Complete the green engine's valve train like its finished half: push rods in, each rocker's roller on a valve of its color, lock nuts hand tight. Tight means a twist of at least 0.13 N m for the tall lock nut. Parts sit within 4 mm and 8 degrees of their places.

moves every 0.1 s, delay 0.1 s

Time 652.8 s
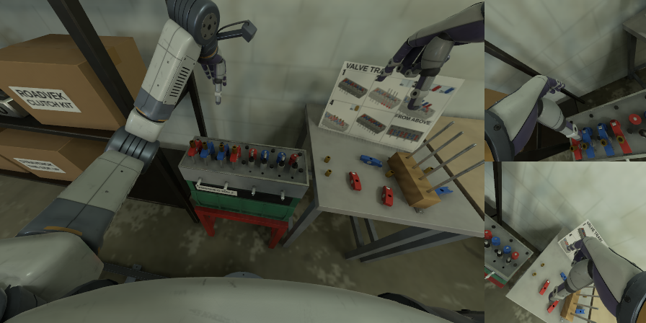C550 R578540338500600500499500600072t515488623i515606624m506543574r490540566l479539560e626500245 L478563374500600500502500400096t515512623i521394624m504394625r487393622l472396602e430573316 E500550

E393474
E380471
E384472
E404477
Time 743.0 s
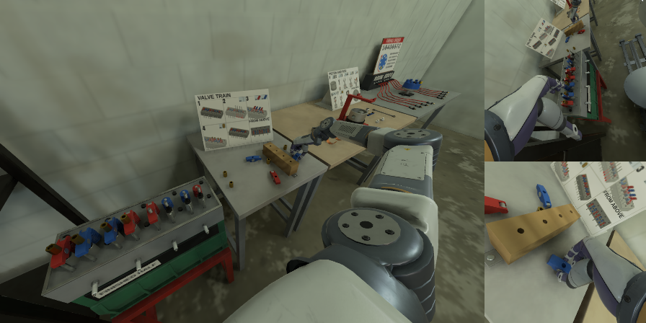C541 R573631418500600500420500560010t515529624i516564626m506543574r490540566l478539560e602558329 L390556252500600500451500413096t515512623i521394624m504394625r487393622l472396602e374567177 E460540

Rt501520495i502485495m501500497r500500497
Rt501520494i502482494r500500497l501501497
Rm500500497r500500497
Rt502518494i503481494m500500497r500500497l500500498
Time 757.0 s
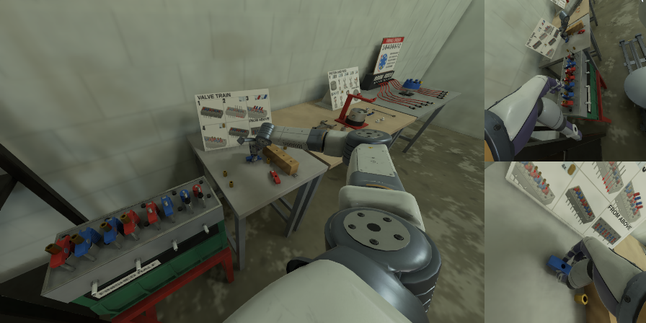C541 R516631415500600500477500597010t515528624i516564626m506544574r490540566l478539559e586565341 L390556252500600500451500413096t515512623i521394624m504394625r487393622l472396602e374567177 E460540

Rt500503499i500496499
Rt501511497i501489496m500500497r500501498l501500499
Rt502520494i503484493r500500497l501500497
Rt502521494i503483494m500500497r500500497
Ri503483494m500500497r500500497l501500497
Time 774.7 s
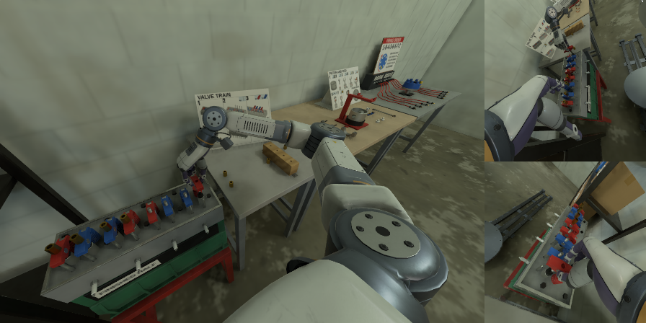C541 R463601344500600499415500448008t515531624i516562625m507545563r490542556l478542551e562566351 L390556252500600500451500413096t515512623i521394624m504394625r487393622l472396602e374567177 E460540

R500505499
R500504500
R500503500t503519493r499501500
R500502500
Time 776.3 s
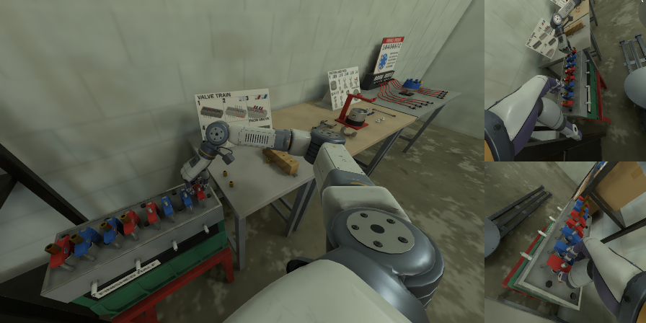C541 R463612344499600501414500448008t516531624i516562625m507545563r490543556l478542551e563570350 L390556252500600500451500413096t515512623i521394624m504394625r487393622l472396602e374567177 E460540

hold
hold
hold
hold
Rt501518494i503481493
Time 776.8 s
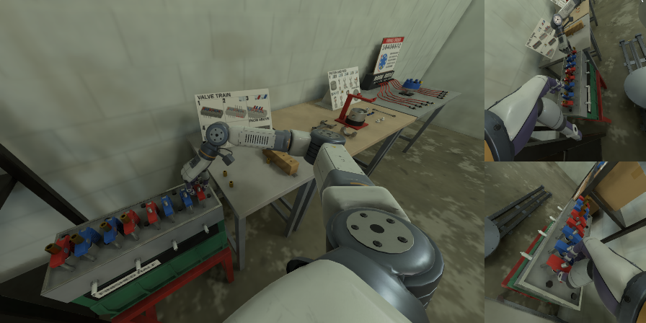C541 R463612344499600501414500448008t516531624i516562625m507545563r489543556l478542551e563570350 L390556252500600500451500413096t515512623i521394624m504394625r487393622l472396602e374567177 E460540

R500501500
hold
hold
R500502500t501509498i501490497
Rt501500500i499500500
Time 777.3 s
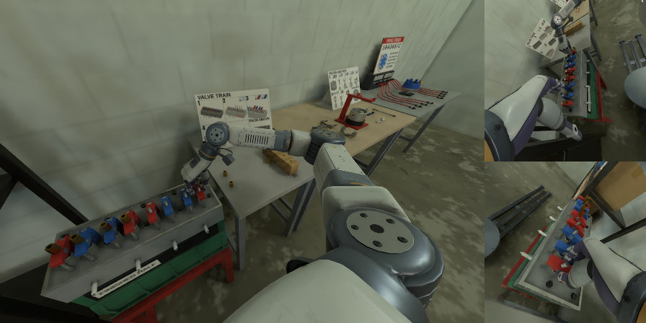C541 R463612344499600501414500448008t516531624i516562625m507545563r489543556l478542551e563570350 L390556252500600500451500413096t515512623i521394624m504394625r487393622l472396602e374567177 E460540

Rt500498500i500502500
R500500500t500496500i500504500
R500492500t499495500i500506500m500500502r500499502l500499501e500493501
R500481500t499495500i500506500m500498506r500500504l500500503
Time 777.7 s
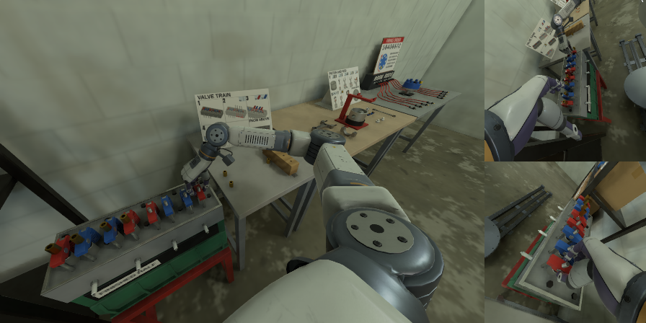C541 R463611344500600501414500448014t516526624i516567625m507545564r490543557l478542551e563569350 L390556252500600500451500413096t515512623i521394624m504394625r487393622l472396602e374567177 E460540

R500471500t499498500i499503500m500498507r500499504l500499504
R501464501t499501500i499499500m500499507l501497504
R508461508500496500500m500500505r501497504l501498505
R517464517499491500500m500500502r500498504
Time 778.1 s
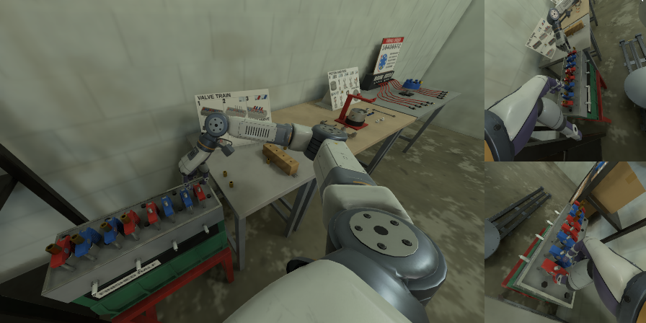C541 R464598345499600501415500447016t515525624i515569626m507543572r490541561l478539556e563565351 L390556252500600500451500413096t515512623i521394624m504394625r487393622l472396602e374567177 E460540

R526478525499487499500m500500502r500499504
R532492531500484499500l500500502
R535500534500483500500r500500502e508497498
R536504534500482500500e505497499
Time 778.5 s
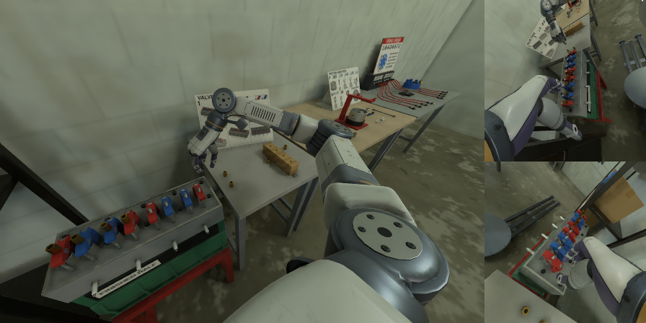C541 R475592355499600500427500432015t515526624i515568625m507543574r490540565l478539559e566563350 L390556252500600500451500413096t515512623i521394624m504394625r487393622l472396602e374567177 E460540

R532512531500484499500l501500500e503500499
R528523527500486499500
R518533518500491499500
R510539510500495499500
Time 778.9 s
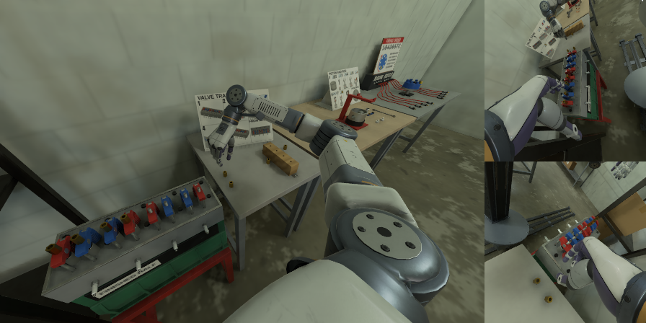C541 R488598368499600500443499418015t515526624i515568625m507543574r490540566l479539560e567565350 L390556252500600500451500413096t515512623i521394624m504394625r487393622l472396602e374567177 E460540

R504542503
R501542501
R500537500
R500530500
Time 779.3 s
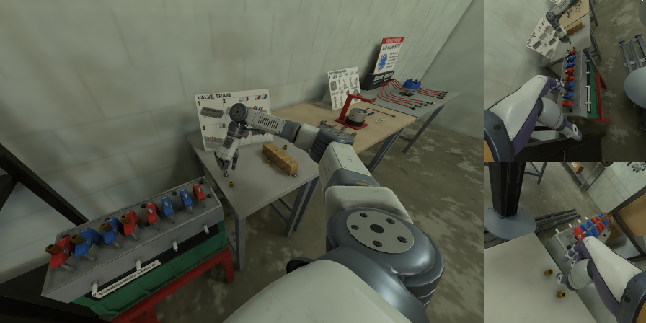C541 R490616369500600500446500416015t515526624i515568625m507543574r490540566l479539560e567571349 L390556252500600500451500413096t515512623i521394624m504394625r487393622l472396602e374567177 E460540

R500517500
R500507499
R500502500
R500501500
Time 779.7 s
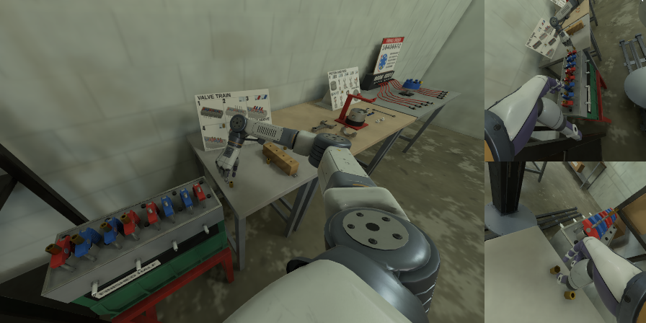C541 R490622369500600500446500416015t515526624i515568625m507543574r490540566l479539560e567572348 L390556252500600500451500413096t515512623i521394624m504394625r487393622l472396602e374567177 E460540

hold
hold
hold
R500509500e500499500
R500517500
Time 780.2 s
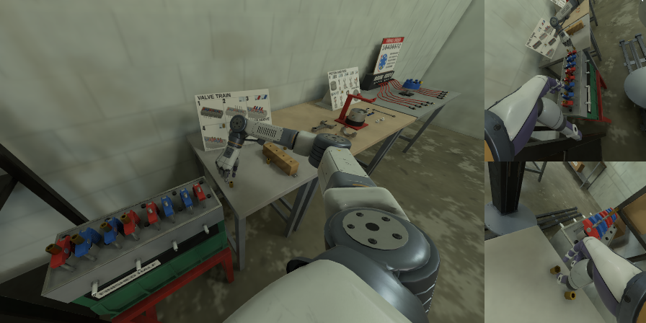C541 R489623369500600500446500416015t515526624i515568625m507543574r490540566l479539560e567572348 L390556252500600500451500413096t515512623i521394624m504394625r487393622l472396602e374567177 E460540

R500519500
R500516500
R500510500
hold
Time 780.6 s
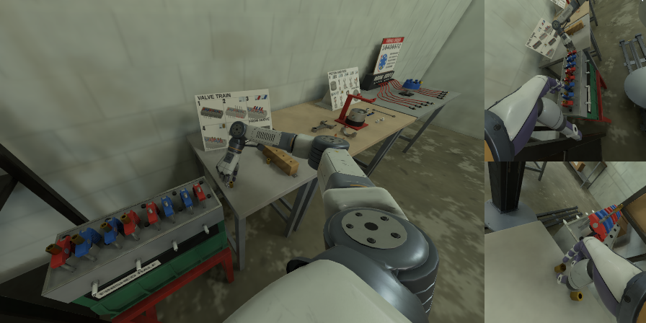C541 R490631369500600500446500416015t515526624i515568625m507543574r490540566l479539560e566575348 L390556252500600500451500413096t515512623i521394624m504394625r487393622l472396602e374567176 E460540

hold
Rt500504500i500494500
hold
Rt500504500i501494500
Rt500503500i501494500
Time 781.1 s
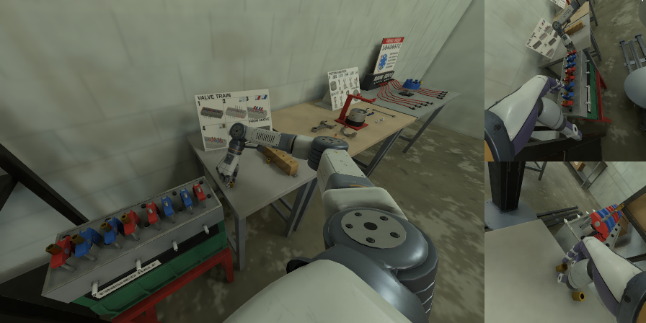C541 R490631369500600500446500416009t515529624i515563626m507543574r490540566l479539560e566575348 L390556252500600500451500413096t515512623i521394624m504394625r487393622l472396602e374567176 E460540

Rt500503500i501494500
Rt500503500i501494500
Rt500503499i500495498
Rt501509497i501490496m500500498r500501498l500500498
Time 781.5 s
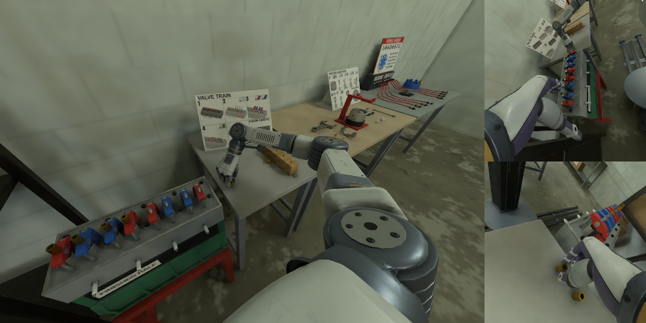C541 R489631369500600500446500416006t515530624i516559626m507543574r490540566l479539560e566575348 L390556252500600500451500413096t515512623i521394624m504394625r487393622l472396602e374567176 E460540

Rt502516495i503485494m500500497r500500497
Rt502517495i503485494m500500497r500500497l501500497
Rt502517495i503484494m500500497r500500497
Rm500500497r500500497l501501497
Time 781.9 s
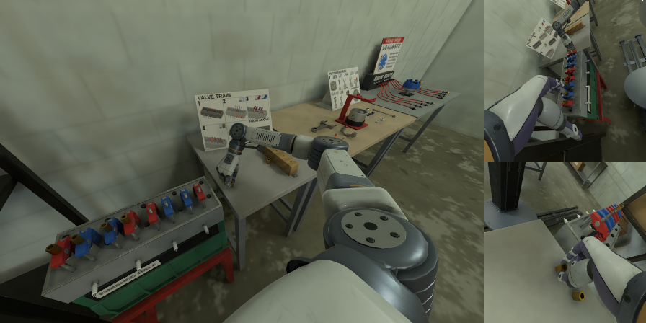C541 R490631369500600500446500416004t515531624i517558625m507543571r490540563l479539557e566575348 L390556252500600500451500413096t515512623i521394624m504394625r487393622l472396602e374567176 E460540

Rm500500497r500500497
Rm500500497r500500497l500500498
Rm500500497r500501497l500500498
R500498500
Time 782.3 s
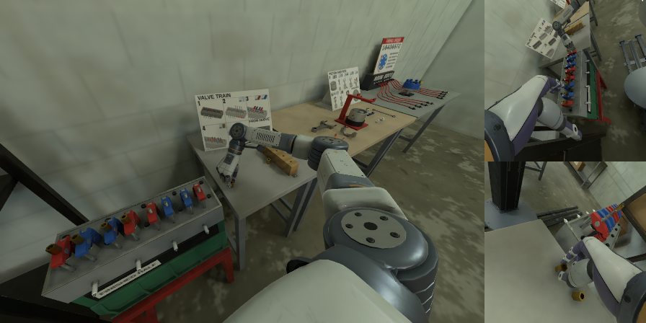C541 R490631369500600500446500416004t515532624i518558625m507544567r490540560l479540554e566575348 L390556252500600500451500413096t515512623i521394624m504394625r487393622l472396602e374567176 E460540

R500490500m500500497r500501498l500501498
R500478500
R500464500
R500453499m500501499r499501499l500501499
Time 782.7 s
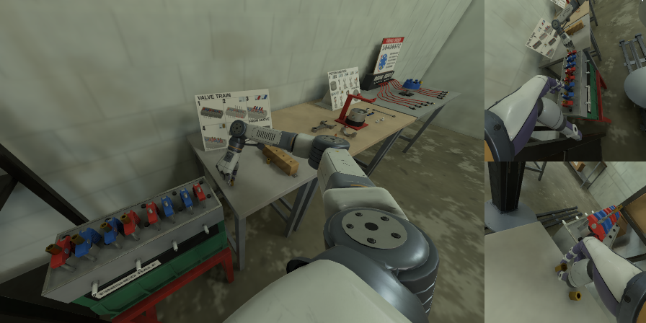C541 R489624369500600500446500416004t515532624i518558625m507544564r490541557l479541552e567572348 L390556252500600500451500413096t515512623i521394624m504394625r487393622l472396602e374567176 E460540

R499445499500499500500
R496444497e495480505
R487448491500496500500t503517495r500501499e488482506
R478455482500493500500e478486508
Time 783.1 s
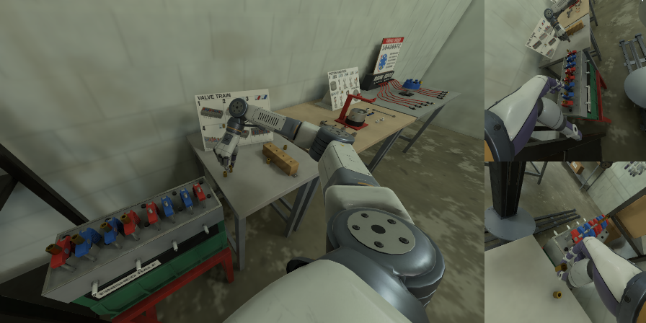C541 R488602368500600500447500415004t515532624i518558625m507545563r490542556l478542551e565564350 L390556252500600500451500413096t515512623i521394624m504394625r487393622l472396602e374567176 E460540

R467470474500490499500e470491508
R459484468500489499500
R455493465499487500500
R455497465499487500500
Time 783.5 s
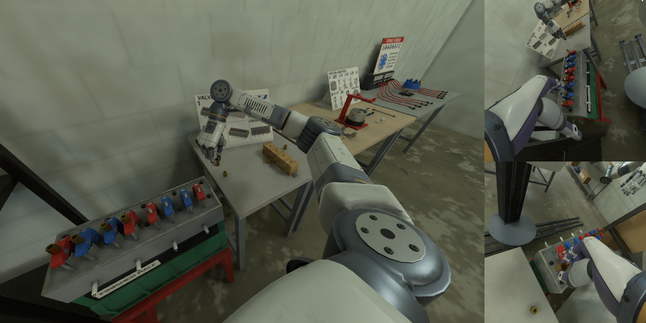C541 R474590356500600501460501408004t516532624i518558626m507545563r490542556l478542551e550562353 L390556252500600500451500413096t515512623i521394624m504394625r487393622l472396602e374567177 E460540

R456498465500487500500
R456498465500487500500e452497499
R455498464500487501500e451495496
R454498464500487501500
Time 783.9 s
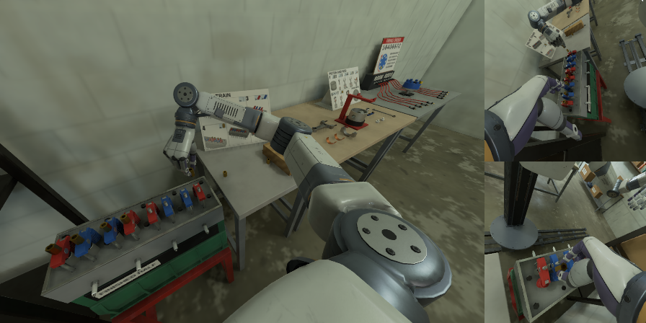C541 R455589341501600500479500402004t516532624i518558626m507545563r490542556l478542551e529561353 L390556252500600500451500413096t515512623i521394624m504394625r487393622l472396602e374566177 E460540

R455499464500487500500
R457500465500487500500
R462503470500489501500
R471509477501491501500t504516495r500501500e467499486
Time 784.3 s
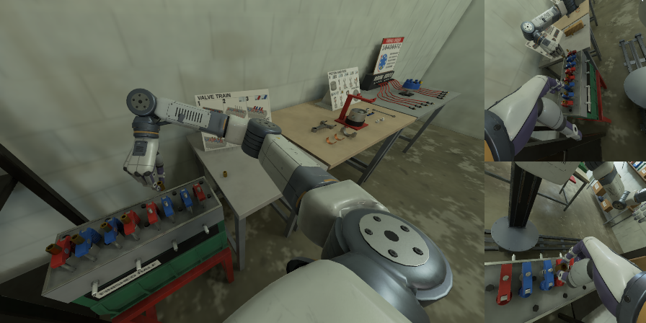C541 R436589326500600500498500400004t516532624i518558626m507545563r490542556l478542551e508561346 L390556252500600500451500413096t515512623i521394624m504394625r487393622l472396602e374567177 E460540

R483516487501495500500e482502491
R492519494500497500500e492507495
R498520498e501509499
R500518500500500501500e501510500
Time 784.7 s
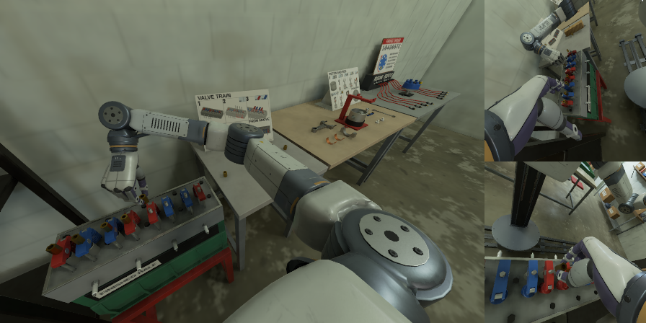C541 R429596321500600501505501400004t517532624i518558626m507545563r490543556l478542551e502563344 L390556252500600500451500413096t515512623i521394624m504394625r487393622l472396602e374567177 E460540

R500512500e502508500
R500505500e500503500
R500502500e500501500
Re500500500
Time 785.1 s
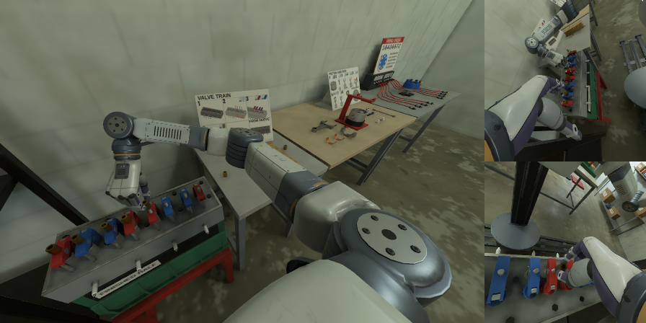C541 R429600321500600501505501400004t518532624i518558626m507545563r490543556l478542551e503565344 L390556252500600500451500413096t515512623i521394624m504394625r487393622l472396602e374567176 E460540

hold
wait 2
R500503500
R500505500499500501500t501516495i501484494
R499506501
